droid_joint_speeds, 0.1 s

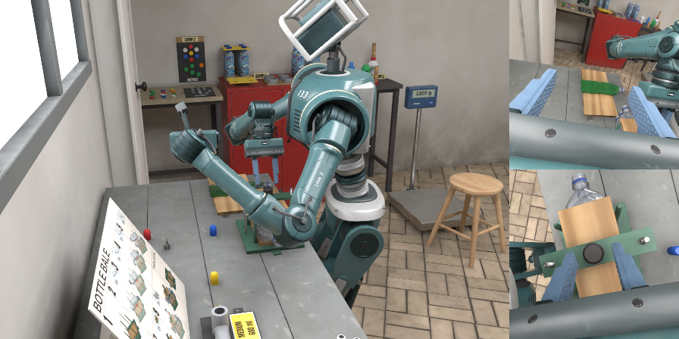R joints 61 1 -72 122 -114 91 11, 229 134 176, -7 47 -88, 99 16 0, 44. L joints 29 48 2 105 -53 86 -46, 413 218 339, 4 -98 -20, -100 -5 2, 89. Torso joints 441. Base. Camera 235 1473 728, 2 -93 -36, -100 -1 -2

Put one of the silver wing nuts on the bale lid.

[-0.03, 0.55, 0.39, 0.46, 0.12, 0.24, 0.33, 0.60, -0.03, 0.25, -0.12, 0.11, -0.29, -0.27, 0.57, 0.56, -0.002, 0.000, 0.000, 0.00]
